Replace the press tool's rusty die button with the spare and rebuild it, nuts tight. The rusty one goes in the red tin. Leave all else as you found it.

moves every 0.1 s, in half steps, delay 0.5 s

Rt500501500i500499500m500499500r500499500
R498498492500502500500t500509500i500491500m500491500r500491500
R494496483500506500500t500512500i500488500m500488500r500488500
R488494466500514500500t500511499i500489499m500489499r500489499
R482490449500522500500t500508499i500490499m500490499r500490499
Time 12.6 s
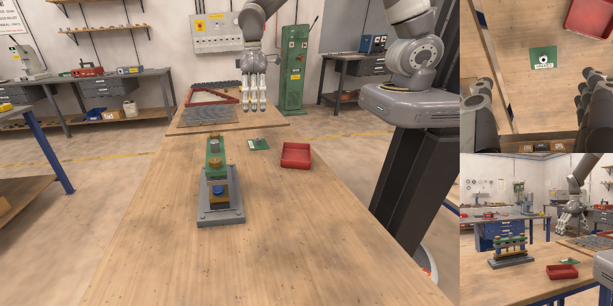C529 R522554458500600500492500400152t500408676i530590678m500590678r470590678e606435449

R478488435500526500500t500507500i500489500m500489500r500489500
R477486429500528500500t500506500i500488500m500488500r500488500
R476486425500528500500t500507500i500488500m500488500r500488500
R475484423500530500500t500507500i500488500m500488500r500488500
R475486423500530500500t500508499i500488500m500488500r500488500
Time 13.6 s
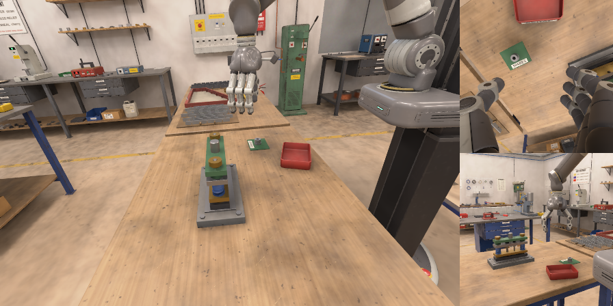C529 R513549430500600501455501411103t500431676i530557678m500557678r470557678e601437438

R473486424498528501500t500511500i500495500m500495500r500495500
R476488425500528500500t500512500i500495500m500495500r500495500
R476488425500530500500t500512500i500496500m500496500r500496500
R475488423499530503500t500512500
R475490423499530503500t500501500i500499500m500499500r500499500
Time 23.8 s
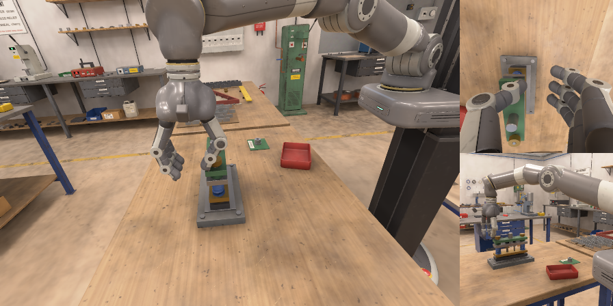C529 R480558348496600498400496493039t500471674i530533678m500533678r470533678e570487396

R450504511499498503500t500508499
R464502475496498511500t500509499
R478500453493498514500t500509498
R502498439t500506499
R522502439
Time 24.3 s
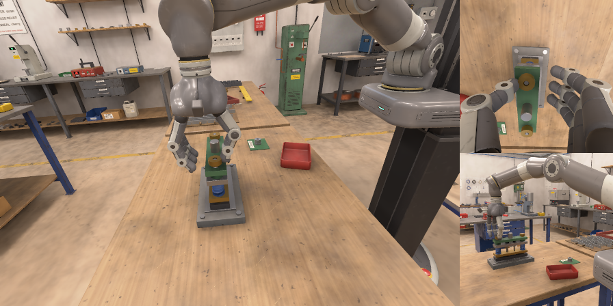C529 R482557360500600500400500494054t500456677i530533678m500533678r470533678e570481401

R538504460502500495500
R546500489506500488500t500495501
R538500524506500488500t500494502
R526500545t500493502
R503500563t500492502
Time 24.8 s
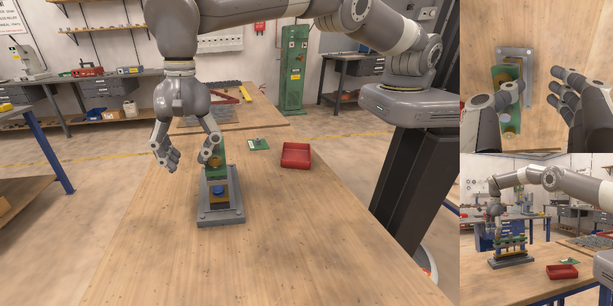C529 R475557352493600496400493493039t500471674i530533678m500533678r470533678e569488397

R476500571t500496500
R453502546501498502500
R450502511500498504500t500507499
R463500473495498509500t500508499
R478498453493498512500t500509499
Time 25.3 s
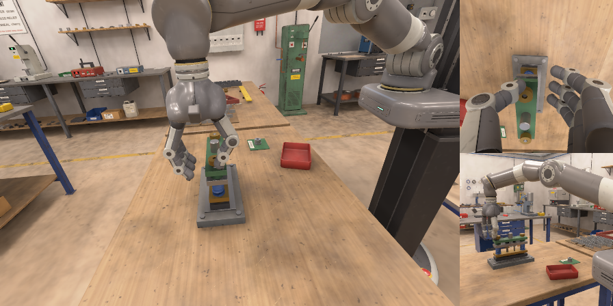C529 R485558352500600499400500494047t500463677i530533678m500533678r470533678e573479398

R502500439t500506499
R524504438t500502499
R538504460502500495500
R546500489506500488500t500494501
R535500523505500491500t500493502
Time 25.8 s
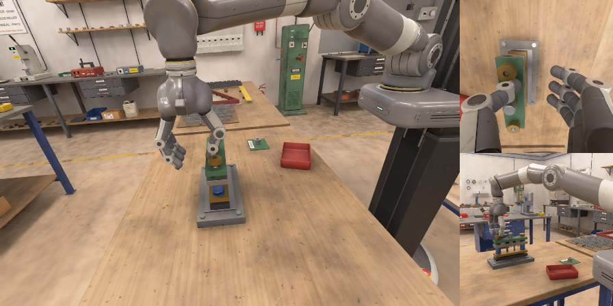C529 R474557359495600498400495493046t500464676i530533678m500533678r470533678e568487400

R527500543502500495500t500492502
R514500544t500491502
R498500534
hold
Rt500503500
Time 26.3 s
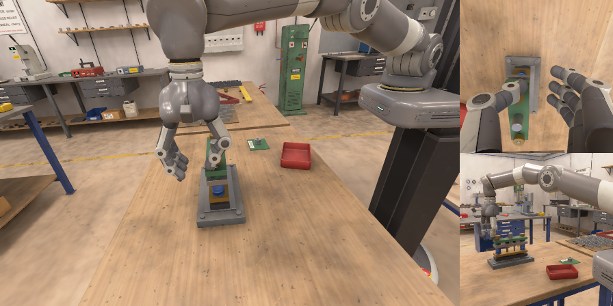C529 R482557349498600499400498493039t500471674i530533678m500533678r470533678e571484396

Rt500506500
R489500519t500507499
R475500536t500508499
R458500533501498502500t500510499
R449502509500498504500t500513498
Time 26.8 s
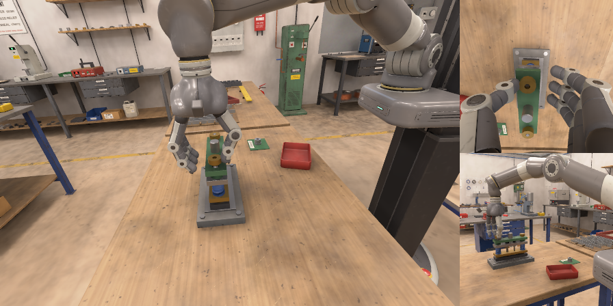C529 R485557355500600499400500494052t500458677i530533678m500533678r470533678e573478399

R461504474495500509500t500511498
R479500455493500514500t500506499
R502498448
R518500449t500498501
R533504467502498495500t500495501
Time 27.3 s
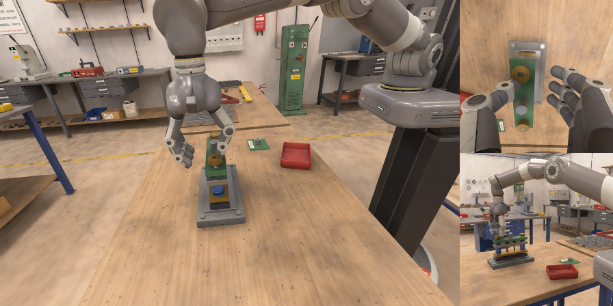C529 R479557361500600500400499493048t500462676i530533678m500533678r470533678e568486401

R542500491506498488500t500494501
R541498521506500490500t500494501
R537500540502500495500t500493501
R531500543t500494501
R525500526t500498500
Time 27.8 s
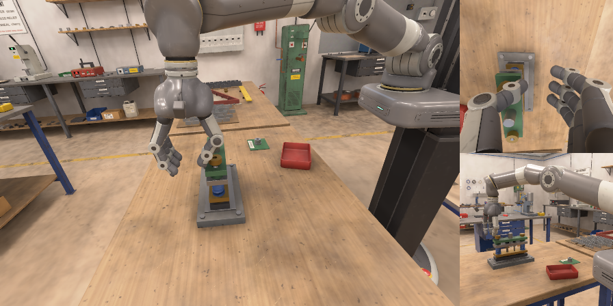C529 R477557349494600497400494493039t500471675i530533678m500533678r470533678e570487396

R519502502t500500499
Rt500501500
Rt500502500
Rt500502500i500497500m500497500r500497500
Rt500510500i500488500m500488500r500488500
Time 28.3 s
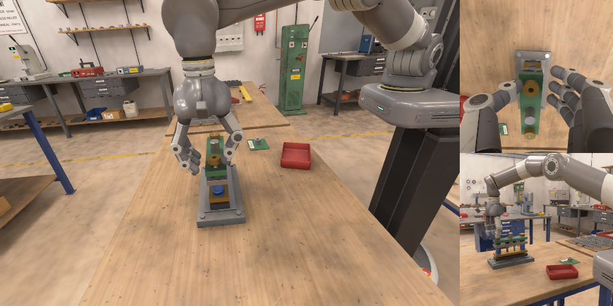C529 R488557355500600499400499494047t500463676i530533678m500533678r470533678e576473399

Rt500512500i500487500m500487500r500487500
Rt500512500i500487500m500487500r500487500
Rt500511500i500494500m500499500r500494500
Rt500501499i500499499m500496498r500499499
Rt500504498i500500499m500494497r500500499
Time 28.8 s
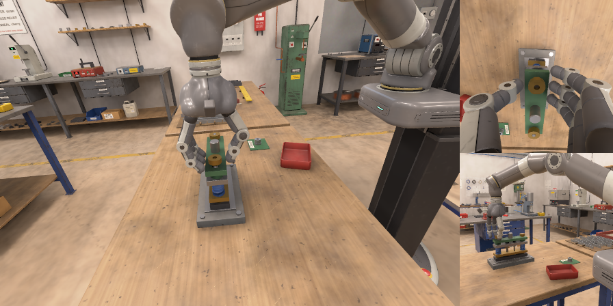C529 R489558355500600499400500493044t500465676i530531678m500532678r470531678e577472399

Rt500505497i500498499m500490497r500498499
Rt500508497i500498499r500498499
Rt500508497i500497499m500491498r500497499
Rm500490497
Rt500507498
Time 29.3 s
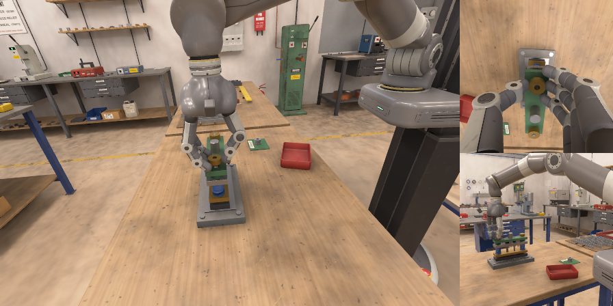C529 R489557355500600500400500493028t500474676i530519678m500526679r470519678e577472399

hold
R501498502
R501490502
R500478500
R503466501
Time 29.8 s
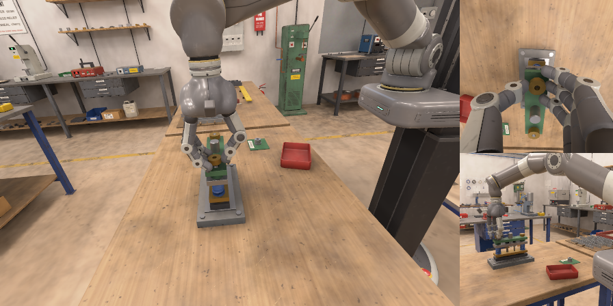C529 R489557355500600500400500493027t500475675i530516677m500526679r470516677e577472399

R509462500
R528476498502500499500
R547496497
R566514495
R582528495
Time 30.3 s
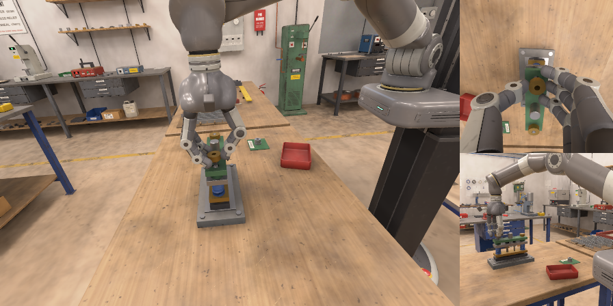C529 R489553355500600499400500493027t500475675i530516677m500526679r470516677e577471400

R586542495
R581554497
R567568497
R556576498
R543586497
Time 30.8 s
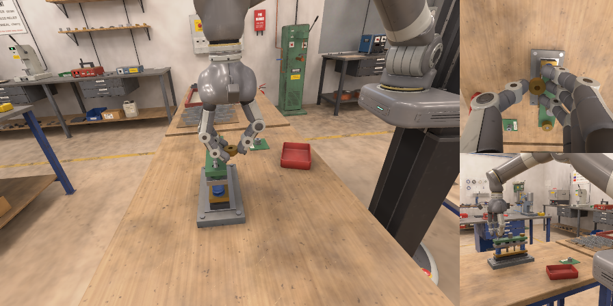C529 R504554354500600500400500493027t500475675i530516677m500526679r470516677e587458401

R530590499
R518588500
R509578500
R504560500
R500540500
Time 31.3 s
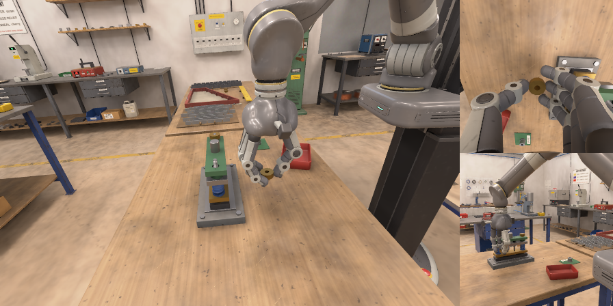C529 R522574354500600500400500493027t500475675i530516677m500526679r470516677e593453400

R500524500
R500514500t500506499m500490498
R501506502t500502499m500496499
Rt500499500i500501500m500501500r500501500
Rt500498500i500502500m500502500r500502500
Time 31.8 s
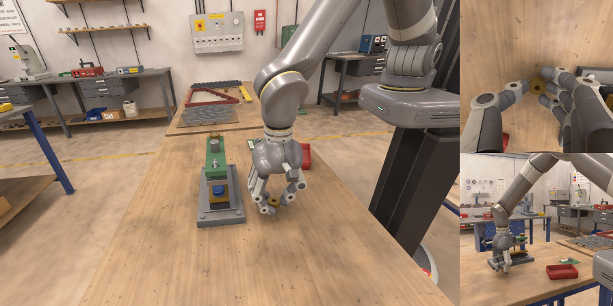C529 R525593354500600501400500493027t500475675i530516677m500526679r470516677e588461396

Rt500497500i500504500m500503500r500504500
Rt500496500i500505500m500504500r500505500
Rt500491500i500514501m500509499r500514501
R500500500t500493500i500513501m500506499r500513501
Ri500510501m500503499r500510501
